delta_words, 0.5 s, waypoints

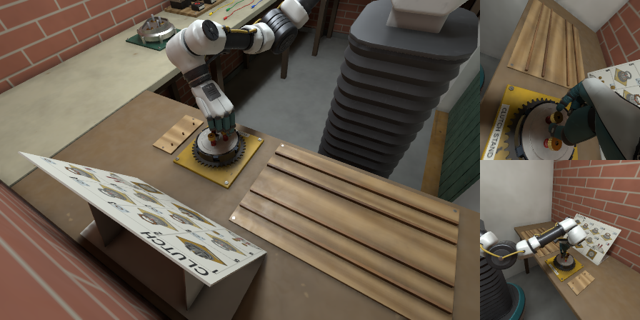R -71 468 514, 0 100 0, 62 0 -78, 13, tips 15 27 125, 15 66 125, 6 43 74, -10 40 66, -21 39 60. Base. Camera 558, -4 76 65, 100 6 0

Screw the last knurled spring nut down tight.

R near 1 cw 4 close 13t502524493i503478493m500500497r500500497l501500497
